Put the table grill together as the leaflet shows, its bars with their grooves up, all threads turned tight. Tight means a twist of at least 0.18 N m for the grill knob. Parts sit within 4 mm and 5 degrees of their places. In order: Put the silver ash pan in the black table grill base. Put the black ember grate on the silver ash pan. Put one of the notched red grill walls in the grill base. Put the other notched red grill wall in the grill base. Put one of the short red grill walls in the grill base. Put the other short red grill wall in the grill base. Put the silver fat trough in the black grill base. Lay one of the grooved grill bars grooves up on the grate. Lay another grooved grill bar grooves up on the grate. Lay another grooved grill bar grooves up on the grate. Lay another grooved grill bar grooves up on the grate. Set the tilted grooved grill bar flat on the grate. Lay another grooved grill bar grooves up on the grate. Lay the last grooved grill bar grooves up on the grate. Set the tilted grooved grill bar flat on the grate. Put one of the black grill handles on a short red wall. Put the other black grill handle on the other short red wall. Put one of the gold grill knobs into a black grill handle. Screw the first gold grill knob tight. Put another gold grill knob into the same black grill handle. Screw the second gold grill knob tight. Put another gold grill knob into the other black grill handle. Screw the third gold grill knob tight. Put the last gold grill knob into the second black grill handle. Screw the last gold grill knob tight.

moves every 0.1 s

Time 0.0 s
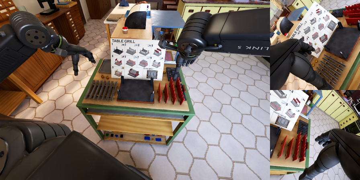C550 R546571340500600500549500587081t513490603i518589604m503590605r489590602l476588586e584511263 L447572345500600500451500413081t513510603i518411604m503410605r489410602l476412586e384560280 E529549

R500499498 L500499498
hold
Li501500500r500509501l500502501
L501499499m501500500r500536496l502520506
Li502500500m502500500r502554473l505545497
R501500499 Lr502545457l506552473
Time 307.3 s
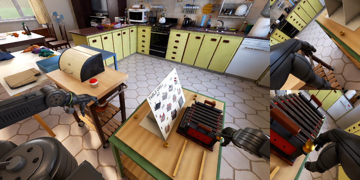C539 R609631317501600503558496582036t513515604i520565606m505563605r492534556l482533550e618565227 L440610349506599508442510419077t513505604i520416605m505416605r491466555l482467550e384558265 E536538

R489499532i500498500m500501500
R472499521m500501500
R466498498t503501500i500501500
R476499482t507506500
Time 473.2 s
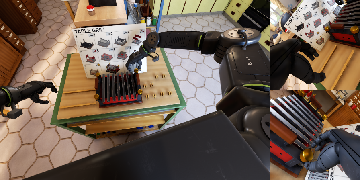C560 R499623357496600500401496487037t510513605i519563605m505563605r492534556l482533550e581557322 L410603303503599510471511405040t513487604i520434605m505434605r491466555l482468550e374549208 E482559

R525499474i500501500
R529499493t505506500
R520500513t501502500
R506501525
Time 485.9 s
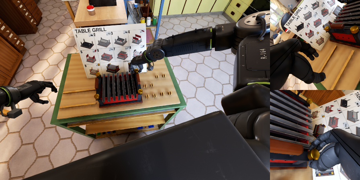C560 R502624356499600500407499538021t508522604i522554605m505557606r492534548l482535543e585546321 L410603303503599510471511405040t513487604i520434605m505434605r491466555l482468550e374549208 E482559

Rt502495500i500506500m500505500r500500501l500499501
Rt503492500i500511500m500508500r500500503l500500502
Rt503494501i498509500m500505500l500499503
Ri498505500r499501504l501499505
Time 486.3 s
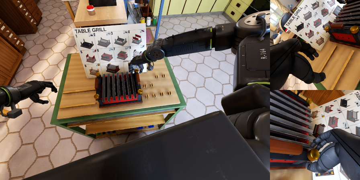C560 R502624356499600500407499538036t511515604i521564605m505564606r492534551l482534545e585546321 L410603303503599510471511405040t513487604i520434605m505434605r491466555l482468550e374549208 E482559

Rt502499500r499500504
Rr500499504
R501500499500498500500
R501500499500486499500l500500501e500511500
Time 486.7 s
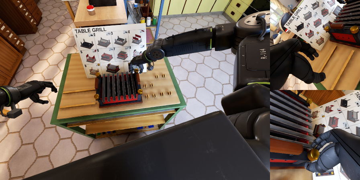C560 R503624356499600500407499536037t512515604i520564605m505564606r492533555l482533549e585546321 L410603303503599510471511405040t513487604i520434605m505434605r491466555l482468550e374549208 E482559

R501500500500471499500
R500499499500460500500
R500499499500454501500
R500499499500452501500
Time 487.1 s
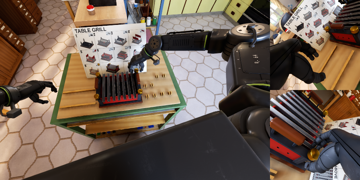C560 R503624356500600500401500490037t512515604i520564605m505564606r492533555l482533550e584553322 L410602303503599510471511405040t513487604i520434605m505434605r491466555l482468550e374549208 E482559

R500499499500453501500
R499499498500465501500
R500499498500481501500
hold
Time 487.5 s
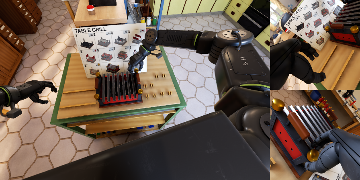C560 R503624355499600500412499453037t512515604i520564605m505564606r492533555l482533550e577559324 L410602303503599510471511405040t513487604i520434605m505434605r491466555l482468550e374549208 E482559

hold
hold
Rt500501500i500498500m500498500
Rt500505500i500495500m500494500
Ri500495500
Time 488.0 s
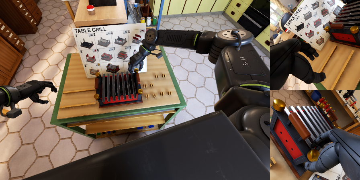C560 R503624356499600500412499453034t512516604i520562605m505562606r492533555l482533550e577559324 L410602303503599510471511405040t513487604i520434605m505434605r491466555l482468550e374549208 E482559

Ri500495500m500494500
Rt500504500i500494500m500494500
Rt500504500i500494500m500494500
Rt500504500i500494500m500494500
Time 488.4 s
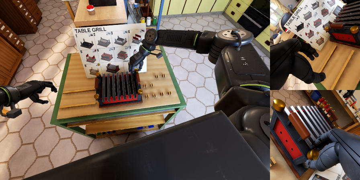C560 R503624356499600500412499453022t512520604i520555606m505555606r492533555l482533550e577559324 L410602303503599510471511405040t513487604i520434605m505434605r491466555l482468550e374549208 E482559

Rt500499500i500494500m500499499
Rt501504499i500498499m500496498
Rt502517495i499493497m500491495r500501499l500500499
Rt503525492i498489496m500487495r500500497l500500498
Ri498489496
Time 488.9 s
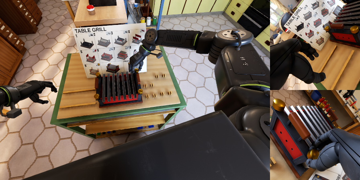C560 R503624356499600500412499453018t512522604i520553605m505553605r492534554l482533549e577559324 L410602303503599510471511405040t513487604i520434605m505434605r491466555l482468550e374549208 E482559

Rl501500498
Rr500500498l501500498
Rr500500498
hold
Rr500500498l500500498
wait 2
